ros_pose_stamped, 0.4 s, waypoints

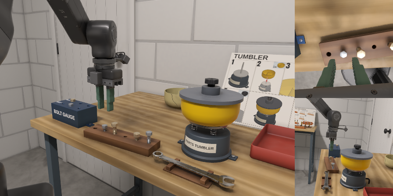R 418 -294 108, 0 0 -100, -85 -53 -1, 31. Base. Camera -278 -151 318, 89 -37 -25, -38 -93 1
pose: {position: {x: 0.4184, y: -0.2938, z: 0.1082}, orientation: {x: -0.874, y: 0.487, z: -0.001, w: 0.003}}
gripper: {position: 0.0310}
base: {forward: 0.0000, left: 0.0000, turn_left: 0.000}

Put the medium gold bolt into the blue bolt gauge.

pose: {position: {x: 0.3823, y: -0.3136, z: 0.0942}, orientation: {x: -0.870, y: 0.493, z: -0.002, w: -0.001}}
base: {forward: -0.0004, left: -0.0002, turn_left: 0.000}
